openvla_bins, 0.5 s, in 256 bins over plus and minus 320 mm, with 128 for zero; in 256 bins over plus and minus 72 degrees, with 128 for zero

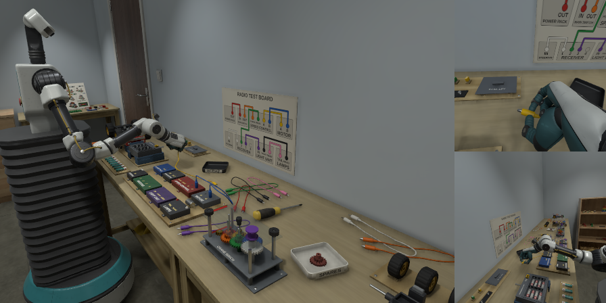R -254 -11 1564, -7 62 78, 98 -13 18, 1, tips 18 35 106, 19 57 108, 6 46 62, -10 43 56, -22 41 51. Base. Camera 533, -3 -95 -31

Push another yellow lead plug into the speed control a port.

127 75 110 145 112 116 0 129 132 125 129 125 125 128 128 128 128 128 128 128 128 128 128 128 128
